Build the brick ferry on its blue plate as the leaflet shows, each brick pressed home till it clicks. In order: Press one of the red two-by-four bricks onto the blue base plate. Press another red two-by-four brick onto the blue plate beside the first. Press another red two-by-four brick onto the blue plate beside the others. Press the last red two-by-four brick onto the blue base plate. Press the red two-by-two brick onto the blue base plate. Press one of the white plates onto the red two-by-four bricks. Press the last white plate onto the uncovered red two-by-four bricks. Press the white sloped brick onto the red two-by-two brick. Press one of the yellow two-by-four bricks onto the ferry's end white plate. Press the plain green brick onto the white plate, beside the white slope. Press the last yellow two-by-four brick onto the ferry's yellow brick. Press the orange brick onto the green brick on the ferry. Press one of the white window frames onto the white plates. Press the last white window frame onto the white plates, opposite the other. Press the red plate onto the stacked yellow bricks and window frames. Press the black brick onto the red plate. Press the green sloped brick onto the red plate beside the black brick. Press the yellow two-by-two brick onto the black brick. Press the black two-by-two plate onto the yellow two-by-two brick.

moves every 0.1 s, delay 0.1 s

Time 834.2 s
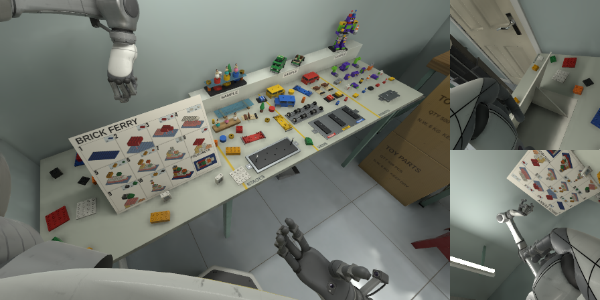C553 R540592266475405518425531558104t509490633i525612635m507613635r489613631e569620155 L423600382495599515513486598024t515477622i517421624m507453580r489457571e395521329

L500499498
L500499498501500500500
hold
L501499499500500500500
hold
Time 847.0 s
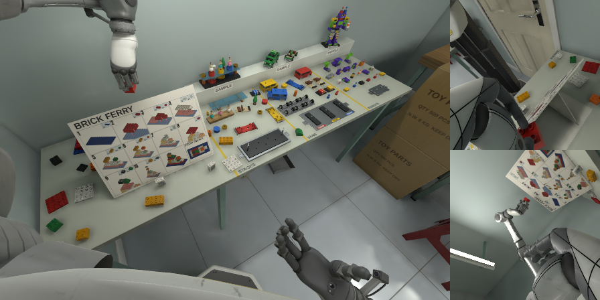C553 R540592266475405518425531558104t509490633i525612635m507613635r489613631e569620155 L420596388484597517488481597006t517466622i519435624m507453573r489455564e397522331

hold
L495498497500491500500
L489498497500481500500
L485499497500475500500
L484500497500472500500t500496499m500500501r500500501
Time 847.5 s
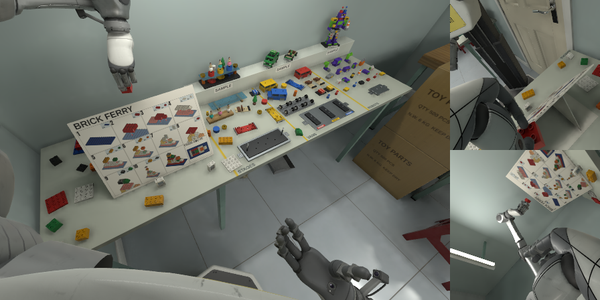C553 R540592266474405518425531558104t509490633i525612635m507613635r489613631e569620155 L417595387481597514470481594006t517466622i519435624m507453573r489455564e395523330

L483502497500471500500t500496499i500504498
L483503498500471499500t500495499i500505498m500500499r499500500
L483505499500471499500t500495498m500499498r500500498
L483506500500471499500t500494498i501506497m500500497r500499497
L483508500500471499500t500494498m500500497
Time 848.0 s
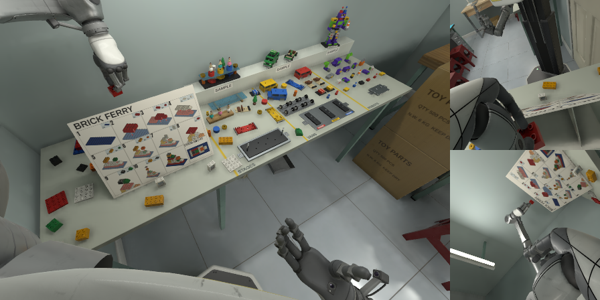C553 R540592266474405518425531558104t509490633i525612635m507613635r489613631e569620155 L406598387477597500422482560006t517466622i518435624m507452571r489455563e386528325

L483510500500471499500t500494498m500499497r500499498
L483510501500471499500t500494498
L483511502500471499500t500494498e486506488
L483513502500471498500t500494498m500500499r500500499e486505487
L483514502501471498500t500494498
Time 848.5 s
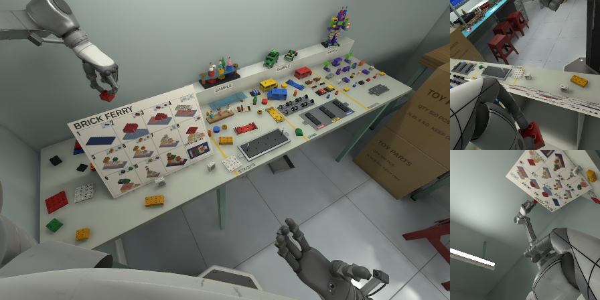C553 R540592267474405518425531558104t509490633i525612635m507613635r489613631e569620155 L397605388483598487402485509007t517466622i518435624m507451568r489454561e378532318

L483516502501471498500t500494498
L483516502501471498500t500494498
L483518502501471498500t500494498
L484519503502471498500t500494498
L484520503502471498500t499494498
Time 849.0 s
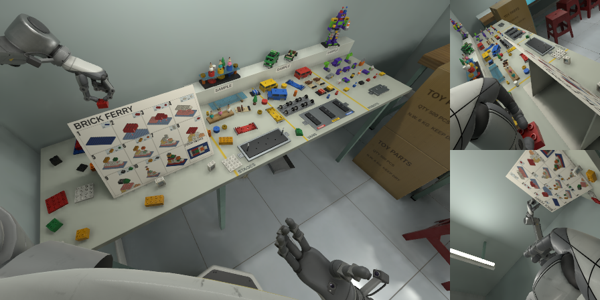C553 R540592267474405518425531558104t509490633i525612635m507613635r489613631e570620155 L387615390496598481412488455006t517466622i518435624m507451568r489454560e369536310

L484521503502471499500t499494498
L484523503503471499500t499494498
L484524503503471498500t499494498
L485525503503471499500t499494498
L486526503503471499500t499494498
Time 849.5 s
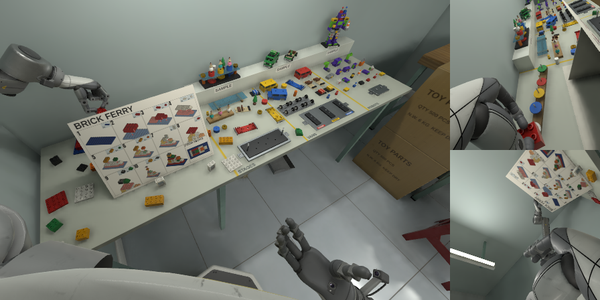C553 R540592267474405518425531558104t509490633i525612635m507613635r489613631e570620156 L378628393509599486449492414006t517466622i518435624m507451568r489454560e363539303

L487528503504471499500t499494498
L487530504504471500500t499494498
L488532504503471501500t499494498
L490534503503471501500t499494498
L492535502503473501500t499494498
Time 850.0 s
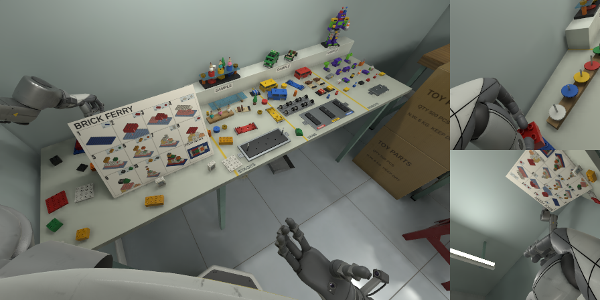C553 R540592267474405518425531558104t509490633i525612635m507613635r489613631e570620156 L371646396515599498503497400006t517466622i518435624m507451568r489454560e362545301

L494534502503476501500t499494498
L497532501502481501500t499494498
L500526500501488501500t499494498
L502515499500494502500t499494498
Lt499494498i501505498
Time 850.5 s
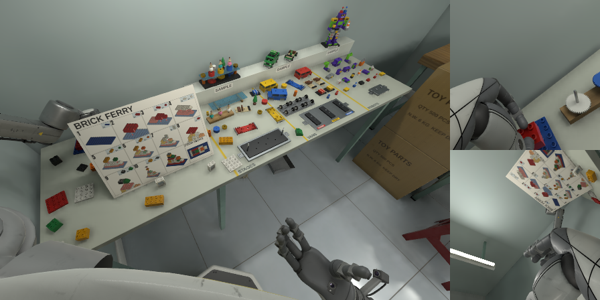C553 R540592267474405518425531558104t509490633i525612635m507613635r489613631e570620155 L368661397514599504533499406006t517466622i518435624m507451568r489454560e365552305

Lt499496499i501503499m500500502r500500501
Lt499497499m500501503r500501503
L501499499t499497499m500501504
L501504500t499497499m500501503r500501503
L501508500500500501500t499497499m500500502
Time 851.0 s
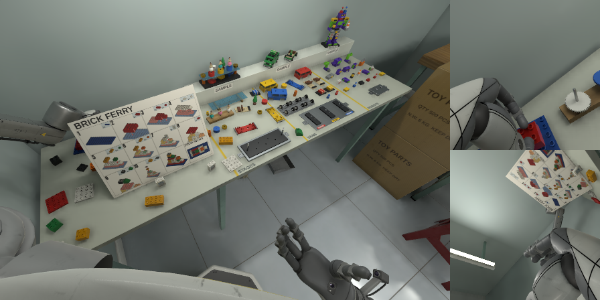C553 R540592267474405518425531558104t509490633i525612635m507613635r489613631e570620156 L368662397514599504533500406006t517466622i519435624m507453572r489455563e365553306

L501510500t499497499
L501511499t499497499m500500501r500500501
L500508499t499497499
L500504499t499497499
L501502499t499497499
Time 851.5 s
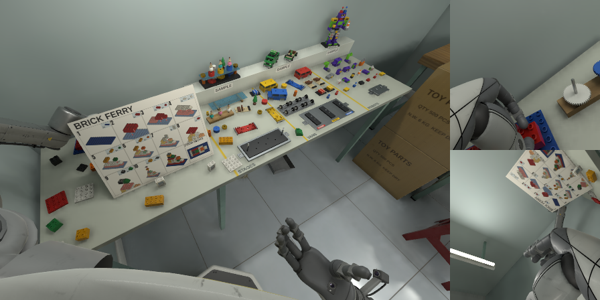C553 R540592267474405518425531558104t509490633i525612635m507613635r489613631e570620156 L368667397513599504533500406006t517466622i519435624m507453573r489455565e366558306

L501503499t499497499
L501507499t499496499
L501511498499500500500t499495499i500503499
L501515498t499494499i500504499m500500499r500500499
L501518498t500494499m500500498r500500498
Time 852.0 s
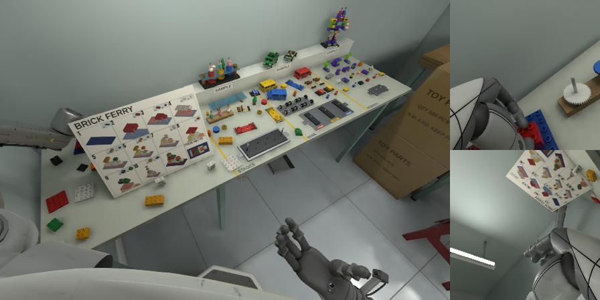C553 R540592267475405517425531559104t509490633i525612635m507613635r489613631e569620157 L368668399513599505533500406007t517467621i519435622m507453573r489455565e366560308

L501518498t500493499i500505499m500500497r500499497
Lt501492500
Lt501492500m500499498r500499498
L501517497m500499498r500499498
L501516497
L501508497
L501501497499500500500
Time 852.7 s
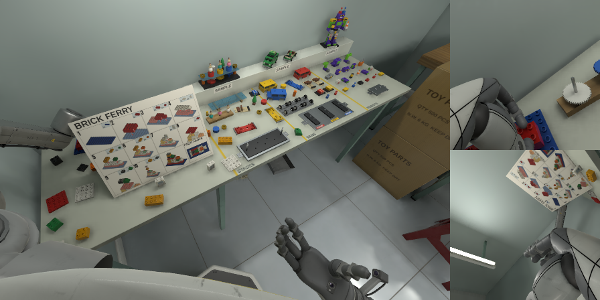C553 R540592267475405517425531559104t509490633i525612635m507613635r489613631e568620157 L367668399513599505533500406008t517467620i519435622m507452569r489453560e366561308

L500496499500499500500i501506499m500500499
L500497498500498500500t501493499
hold
L500498498t500496499i500503499m500500501r500501501
Lm500501503r500501503
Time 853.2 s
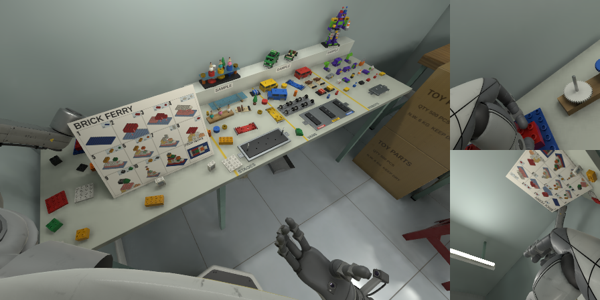C553 R540591267474405518425531558104t509490633i525612635m507613635r489613631e569620156 L368668397513599504535499406006t517466623i519435623m507452568r489453560e366559307

L501499499m500501504
Lm500501504r500501503
L502501500
L502504500
L502509499
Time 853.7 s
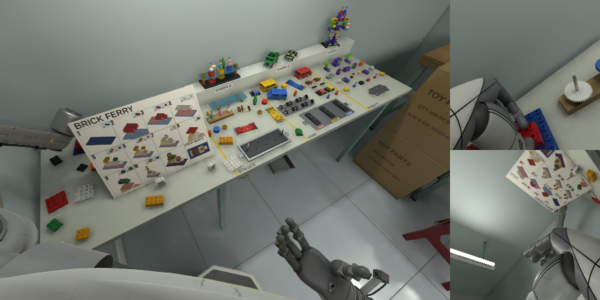C553 R540592267474405518425531558104t509490633i525612635m507613635r489613631e570620156 L368668397513599504535500406006t517466622i519435623m507453572r489455564e366559307

L501513499
L501516498t500494500i500504500
L502516498499500500500t501494500i501504500m500499499r500500499
Lt501493500i501505500m500499498r500499498
Lm500499497
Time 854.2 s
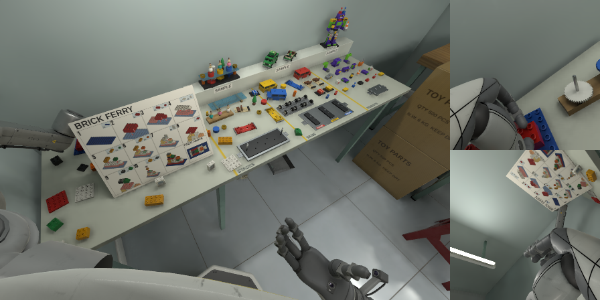C553 R540592267475405517425531559104t509490633i525612635m507613635r489613631e568620157 L367669399512599505536501407007t517467621i519435622m507452572r489455564e366561308

Lm500500497r500499498
L502515499t500494500i500504500
L502507499t500498500i500502500m500500501r500501500
L502500499t500501500i500499500m500500502r500501501
L502498499
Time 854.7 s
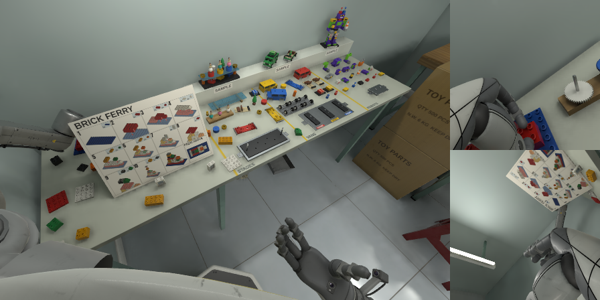C553 R540592267475405517425531559104t509490633i525612635m507613635r489613631e569620157 L367668398512599505536500407007t517467621i519435622m507452569r489454562e366560308

Lt500502500i500498500
L502497498
L502495498t499504500i499496500
L501486499500501500500t499507501i499491501m500500503r500500503
L500475499500502500500t498511501i498488501m500501506r500501505
